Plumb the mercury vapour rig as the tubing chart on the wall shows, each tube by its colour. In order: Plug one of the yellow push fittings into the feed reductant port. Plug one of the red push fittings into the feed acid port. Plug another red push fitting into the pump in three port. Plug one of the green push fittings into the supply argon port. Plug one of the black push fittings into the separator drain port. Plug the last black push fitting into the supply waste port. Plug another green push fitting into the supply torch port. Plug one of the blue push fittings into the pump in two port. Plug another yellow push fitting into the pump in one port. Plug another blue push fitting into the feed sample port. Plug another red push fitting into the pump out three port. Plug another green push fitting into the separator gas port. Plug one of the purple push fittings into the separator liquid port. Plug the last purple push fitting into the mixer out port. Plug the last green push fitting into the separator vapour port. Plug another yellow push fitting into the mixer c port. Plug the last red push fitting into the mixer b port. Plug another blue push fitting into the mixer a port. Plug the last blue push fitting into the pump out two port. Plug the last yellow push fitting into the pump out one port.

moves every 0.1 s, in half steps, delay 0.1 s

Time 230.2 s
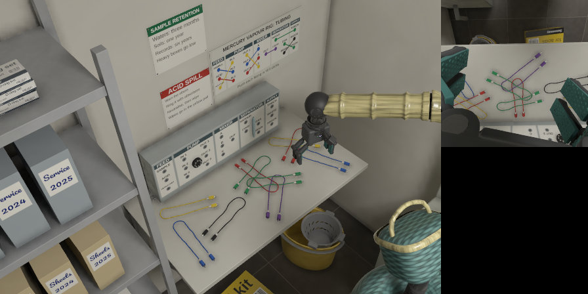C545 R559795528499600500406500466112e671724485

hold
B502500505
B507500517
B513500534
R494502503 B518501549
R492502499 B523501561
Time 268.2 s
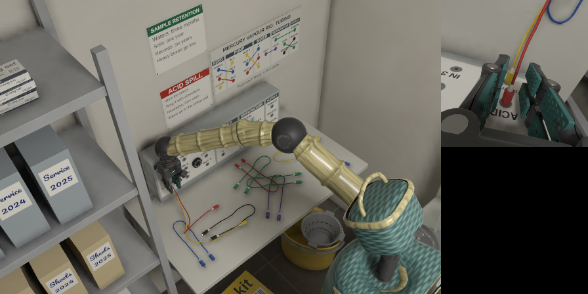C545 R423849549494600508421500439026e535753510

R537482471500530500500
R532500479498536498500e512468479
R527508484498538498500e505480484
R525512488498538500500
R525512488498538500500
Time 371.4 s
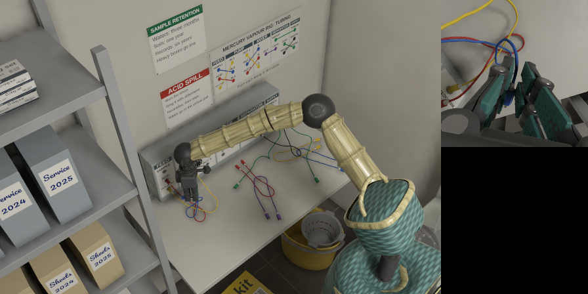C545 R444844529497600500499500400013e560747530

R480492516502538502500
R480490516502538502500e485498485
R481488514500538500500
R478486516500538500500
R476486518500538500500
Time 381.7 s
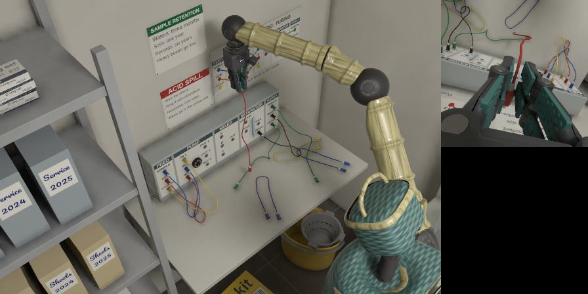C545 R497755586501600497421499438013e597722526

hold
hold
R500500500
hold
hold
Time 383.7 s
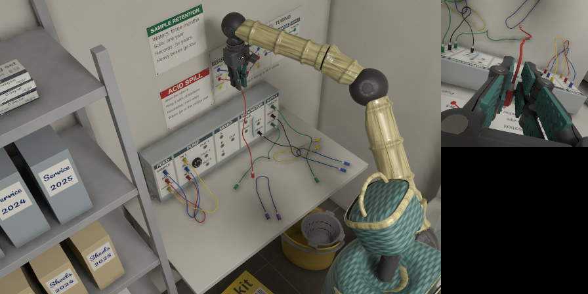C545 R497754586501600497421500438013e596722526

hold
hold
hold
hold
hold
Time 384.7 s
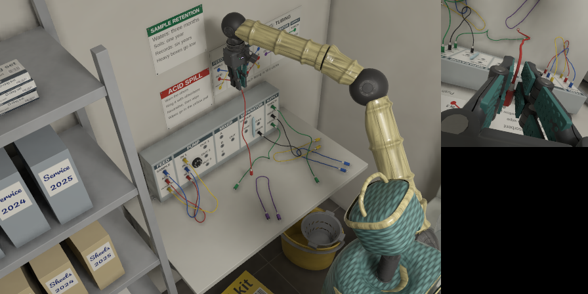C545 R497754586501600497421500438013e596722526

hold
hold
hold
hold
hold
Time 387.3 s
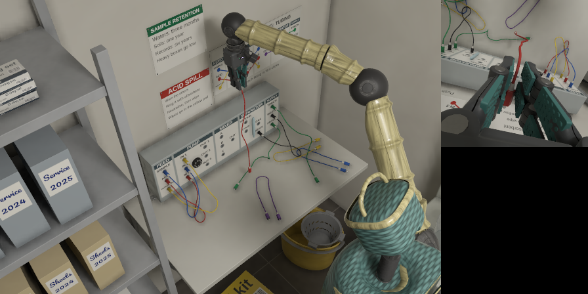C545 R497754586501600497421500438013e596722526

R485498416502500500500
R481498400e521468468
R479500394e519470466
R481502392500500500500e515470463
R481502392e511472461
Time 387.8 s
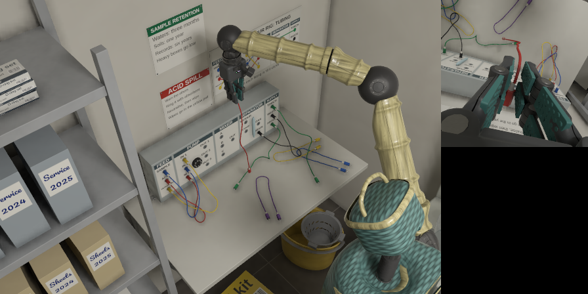C545 R492754565501600499421500438013e601714518

R480500390e507472461
R479500392500500502500e504474460
R479504394e502476460
R477510394e498478460
R475518397500500500500e491482463
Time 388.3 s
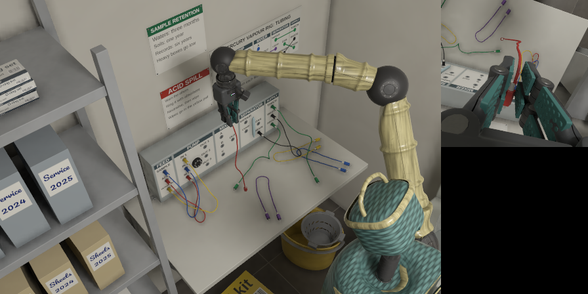C545 R487755536501600500421500439013e603706507

R472536407
R471558421500500502500
R469580447
R468594473e469510505
R472600502500500502500e468518521
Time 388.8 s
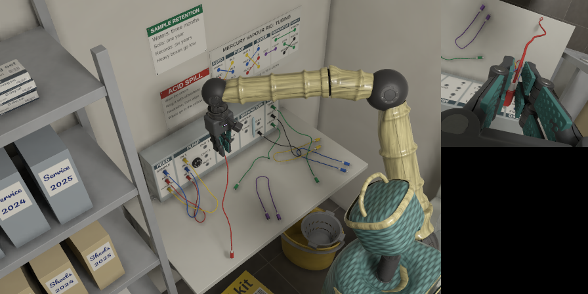C545 R480765514500600501421500439013e598703498

R474604522e469524527
R479600532e469526529
R483598537502500502500e469528531
R484596543e471530534
R486596549e471532536
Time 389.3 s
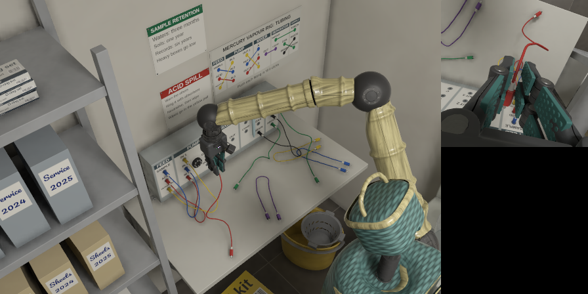C545 R472794518499600501421500439013e589709505

R489594555e473534538
R493592558502500502500e474536540
R495588562e478538540
R498586566e478538540
R500584570e480542542
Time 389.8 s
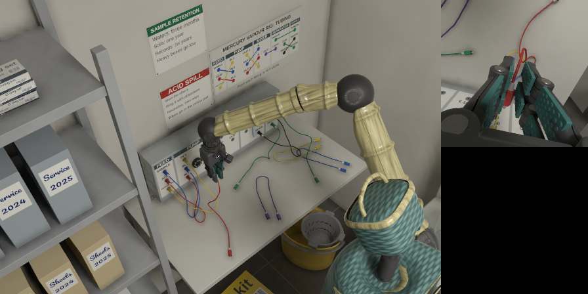C545 R470819533499600502421500439013e582719516

R502580572e484542541
R501578574504500502500e484546543
R503578575
R503578575
R503576575
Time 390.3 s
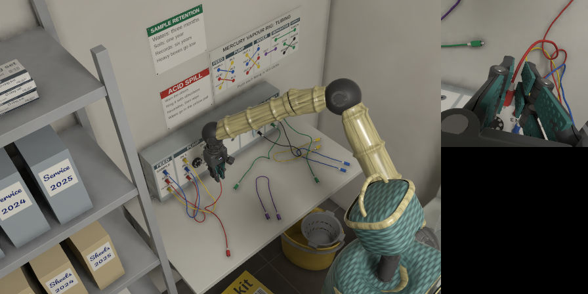C545 R470841552498600503421500439013e577731528

R501574574
R499574574e486558541
R492562570502500502500e483558537
R483546561e480550526
R478528544e478540516
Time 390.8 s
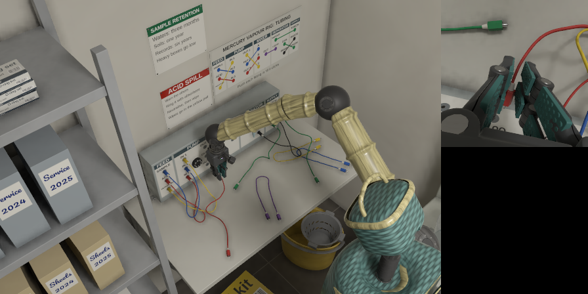C545 R470861572498600503421500439013e572746538

R479516528e481528508
R487506515
hold
hold
hold
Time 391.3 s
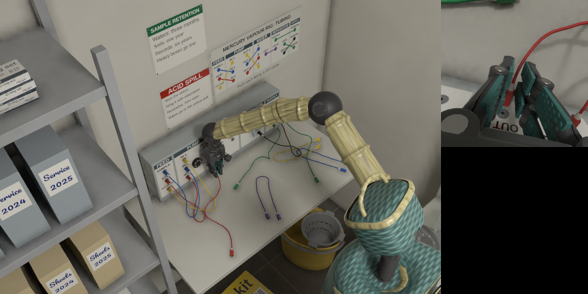C545 R466866580497600503421500439013e568753541

hold
R493500507
R487500513
R485498515504500502500
R489496513508500505500
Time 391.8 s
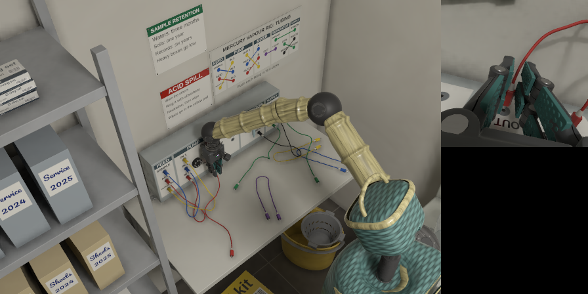C545 R465866581497600503421500439013e567754541

R489494515
R486492519506500505500
hold
hold
hold
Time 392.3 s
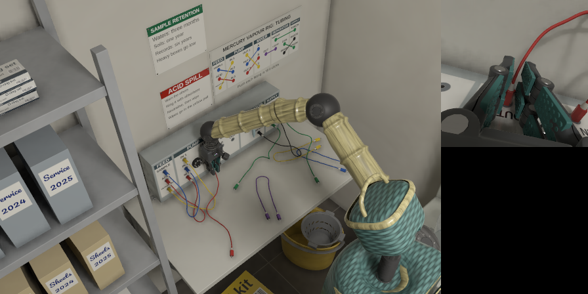C545 R463865583495600507421500438013e566754540

hold
R498500502
R502500496
R502500496
R502500496
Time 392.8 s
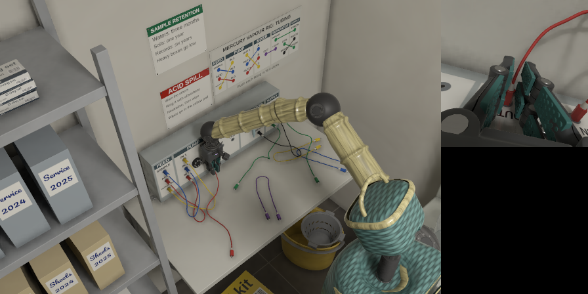C545 R463865583495600507421500439013e567754540

hold
hold
R502500496500500500513
hold
hold
hold
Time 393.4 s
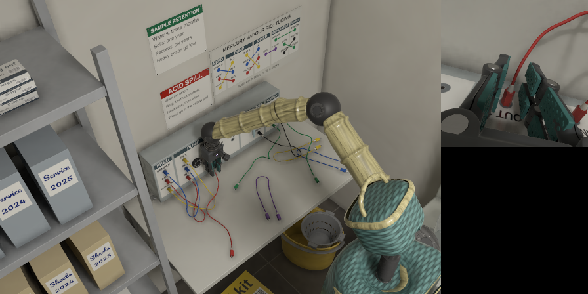C545 R464866583494600508421500439027e567753540

hold
hold
R507478489
R516460479500498500500e526470496
R528460474500486500500
R534476477498474500500
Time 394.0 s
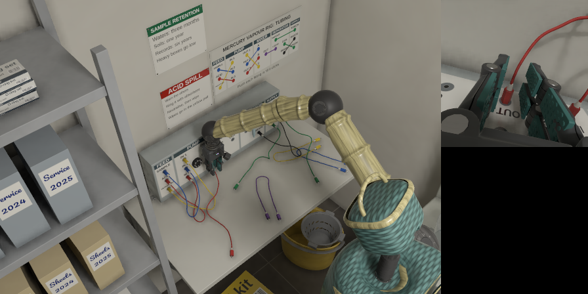C545 R465862581494600508421500438026e569750539

R529494487498466500500
R525502494498462498500
R522504496498462498500
R522504496498464500500
R520506498500464500500
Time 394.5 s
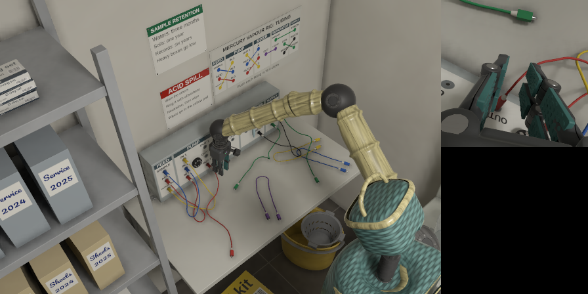C545 R473859577493600505444500417026e580748543

R520506500500464498500e530516523
R520506498500464498500
R520506498498464500500
R518508498498462500500
R516508497500462500500
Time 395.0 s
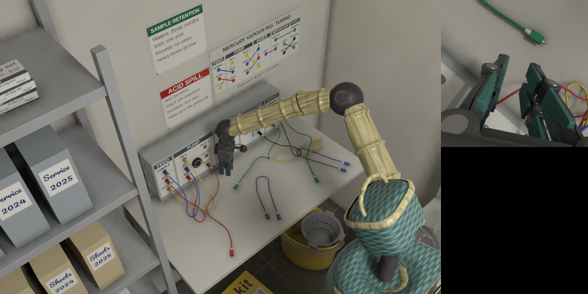C545 R479861577492600502475500403026e588751548

R516510497500464498500
R518508500500464498500
R516506499500464500500e522520520
R514506499500462500500
R514510499500464500500
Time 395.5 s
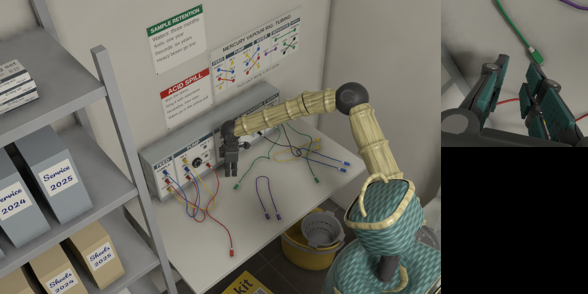C545 R483863577493600500509500400026e594755553

R512510497500464498500
R512508497500464498500
R512506497500464500500
R512508497500462500500e519520516
R512508497500462500500e517522516
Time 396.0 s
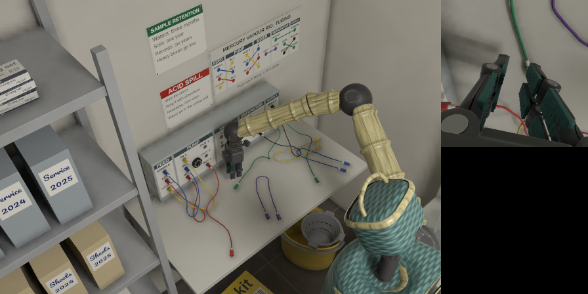C545 R487866576494600498542500409026e598759556

R512508497500464498500e513518511
R508506495500464498500
R508506495500462500500
R508508495500464500500
R508508497500466500500
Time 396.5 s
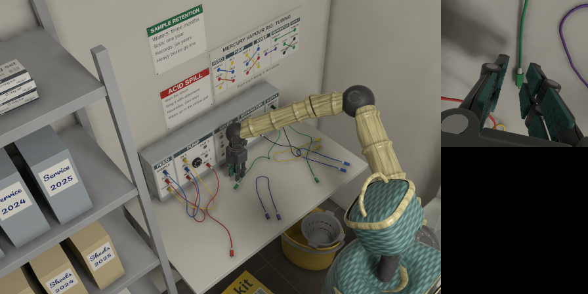C545 R490868575496600496571500429026e601764559

R506508497500470500500
R504512496500478500500
R502514496502488500500
R502510498502494500500
R500502498500498500500
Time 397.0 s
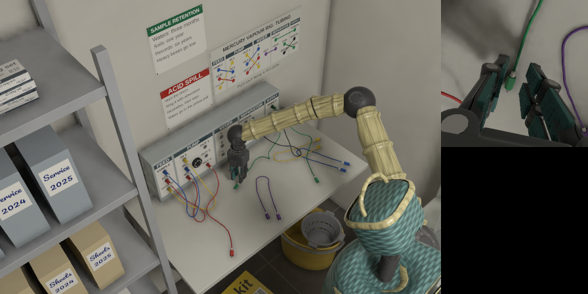C545 R491871575497600496585500448026e602766561

hold
hold
R500518502500502500500e497514506
R502534502e493520507
R502538502500502498500e492518505
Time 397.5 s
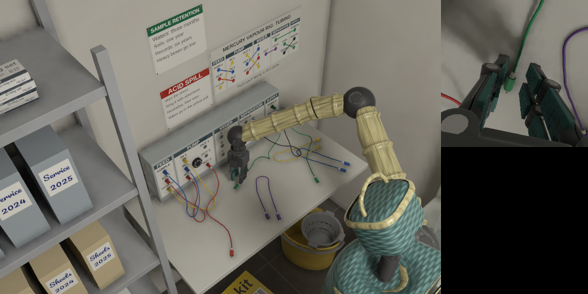C545 R491872574497600496586500448026e602767561

R500528500
R500514498
hold
hold
R500500500500500500474
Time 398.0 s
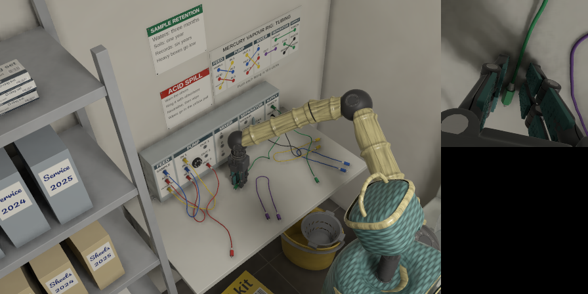C545 R492879575498600496585500448026e601770562

hold
hold
hold
hold
hold
R500474500500502500500
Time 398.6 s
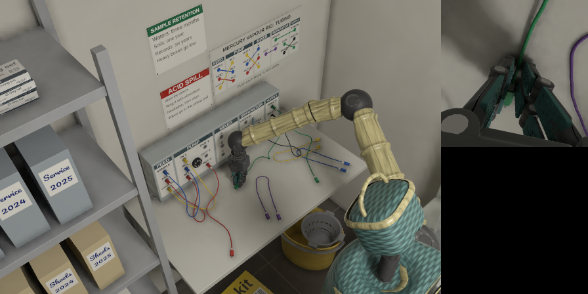C545 R492879575498600496585500448013e601770562

R504448502500506500500
R515430513500516500500
R524428522500526500500e539468493
R529436531500534500500
R533450533500536500500
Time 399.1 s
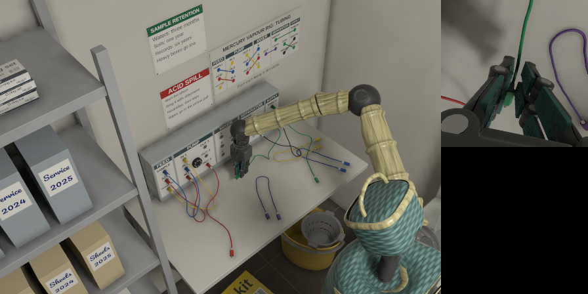C545 R496864578497600496577500436013e606764560

R533458533500538500500
R531462531500538498500
R531468531500538498500e529484494
R531474531500536500500
R531478531500538500500
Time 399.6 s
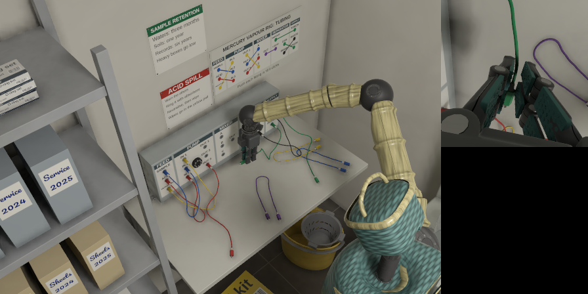C545 R504854587496600498550500413013e615757558

R529480531500538500500
R528488529500538498500
R528492529500536498500
R528498529500536500500e518494498
R528498529500538500500e518496500
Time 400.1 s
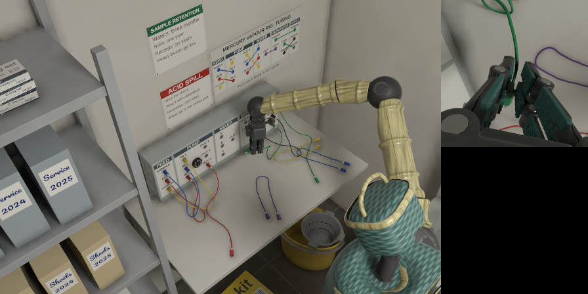C545 R513850595495600499517500401013e621753557

R528498529500538500500e514494497
R524498528502538500500e510492495
R524500528502538498500
R524498528500536498500
R523498530500536500500
